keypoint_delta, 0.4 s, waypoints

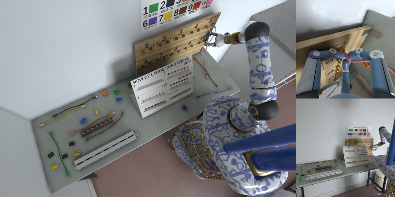R 470 876 863, -61 65 45, 8 62 -78, 13, tips 0 -14 132, 14 8 132, -12 8 132. Base. Camera 1016, 4 91 41, 100 -4 0

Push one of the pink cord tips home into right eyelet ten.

R501540465511414560493442566t500495500i503502500m497502500 B500500500
